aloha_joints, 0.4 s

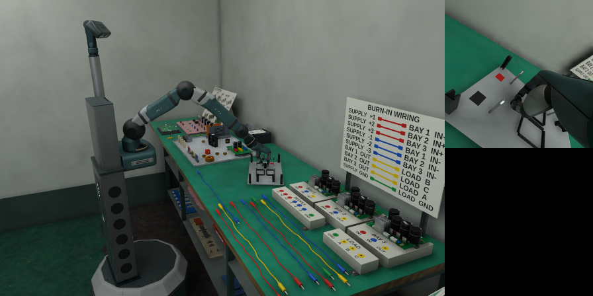R joints 27 49 86 6 7, 677 -298 833, 7 5 -100, 84 -55 4, 0, tips 16 43 122, 15 66 127, 7 45 63. Torso joints 581. Base. Camera -325 -1684 1527, 45 83 -33, 88 -48 -3
[0.479, 0.857, 1.492, 0.105, 0.125, 0.00, 0.016, 0.043, 0.122, 0.015, 0.066, 0.127, 0.007, 0.045, 0.063, 0.581, 0.000, 0.000, 0.000]

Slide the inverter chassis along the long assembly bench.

[0.493, 0.756, 1.681, 0.042, -0.007, 0.00, 0.018, 0.058, 0.115, 0.021, 0.032, 0.114, 0.007, 0.045, 0.063, 0.581, 0.000, 0.000, 0.000]
